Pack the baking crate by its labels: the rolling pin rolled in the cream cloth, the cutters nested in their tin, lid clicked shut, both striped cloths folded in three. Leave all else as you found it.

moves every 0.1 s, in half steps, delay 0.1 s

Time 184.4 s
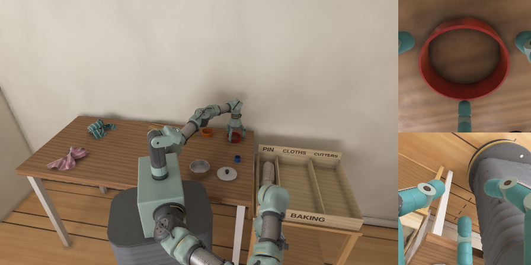C533 R551707384499600500402499518049t500468646i528516647m472516646e524665322 L555747614500600500600500500116t500566647i557467647m443467647e498685572

hold
L497496497
Lt500495500i496502500m503502500
Lt500494500m504502500
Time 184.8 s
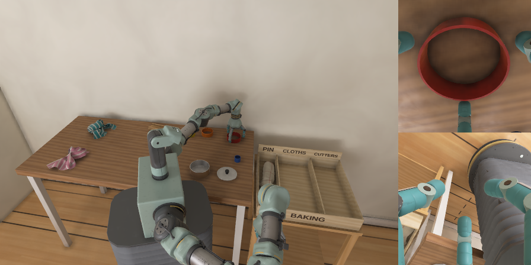C533 R552707384499600500402499518049t500468646i528516647m472516646e524665322 L555747614500600500600500499116t500566647i557467647m443467647e497685572

Li496503500m504502500
Li496503500m504502500
Li496503500m504503500
Lt500499500i495502500m504503500
Lt500497500i495502500m504503500
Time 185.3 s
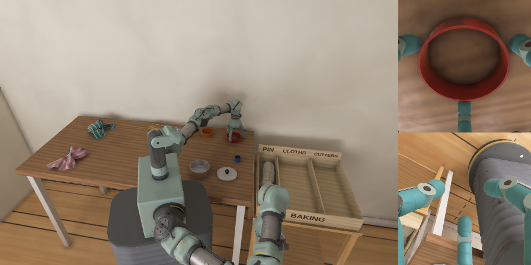C533 R552707384499600500402499518049t500468646i528516647m472516646e524665322 L555747614500600500600500500103t500560647i551471647m449470647e497685572

Lt500496500i495502500m504502500
Lt500496500i496503500m504502500
Lt500497500i500501500m501500500
Lt500499500i496502500m504502500
